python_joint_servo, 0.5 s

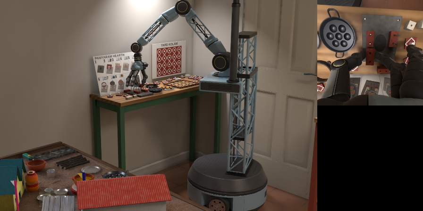R joints 8 36 22 102 -6 51 -50, 678 123 74, -15 11 -98, 44 90 4, 21, tips 0 -23 176, 30 106 171, 0 21 178, -30 106 170. Torso joints 474. Base. Camera -699 3164 770, 36 -90 -25, -93 -37 0
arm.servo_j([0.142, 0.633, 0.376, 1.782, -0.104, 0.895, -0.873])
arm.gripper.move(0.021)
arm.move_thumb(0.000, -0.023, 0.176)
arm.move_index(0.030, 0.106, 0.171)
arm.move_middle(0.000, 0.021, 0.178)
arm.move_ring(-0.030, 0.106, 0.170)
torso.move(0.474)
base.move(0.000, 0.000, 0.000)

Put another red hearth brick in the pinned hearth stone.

arm.servo_j([0.134, 0.672, 0.365, 1.793, -0.117, 0.845, -0.869])
arm.gripper.move(0.006)
arm.move_thumb(0.000, -0.019, 0.175)
arm.move_middle(0.000, 0.014, 0.176)
